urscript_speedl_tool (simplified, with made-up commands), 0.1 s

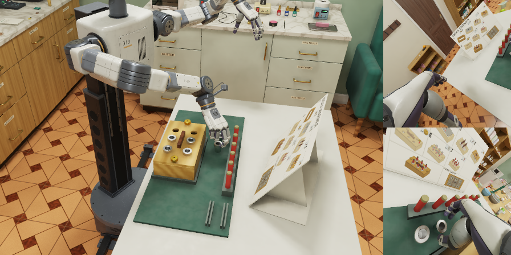R 120 883 1154, 0 100 0, 56 0 -83, 46, tips 15 16 124, 24 77 125, 6 77 125, -10 40 66, -21 39 60. L 254 617 1590, 0 100 0, -78 0 62, 96, tips 15 12 123, 21 -106 124, 4 -106 125, -13 -107 122, -28 -104 102. Base. Camera 1810, 1 58 81, 100 -2 0

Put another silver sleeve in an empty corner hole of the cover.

right: speedl(in_tool([0.009, -0.002, 0.068, 0.09, 0.00, 0.00]), a=5)
right: rq_move(132)
right: set_thumb([0.000, 0.000, 0.000])
right: set_index([0.000, 0.000, 0.000])
right: set_middle([0.000, 0.000, 0.000])
right: set_ring([0.000, 0.000, 0.000])
right: set_little([0.000, 0.000, 0.000])
left: speedl(in_tool([0.000, 0.000, 0.000, 0.00, 0.00, 0.00]), a=5)
left: rq_move(0)
left: set_thumb([0.000, 0.000, 0.000])
left: set_index([0.000, 0.000, 0.000])
left: set_middle([0.000, 0.000, 0.000])
left: set_ring([0.000, 0.000, 0.000])
left: set_little([0.000, 0.000, 0.000])
set_base([0.000, 0.000, 0.00])
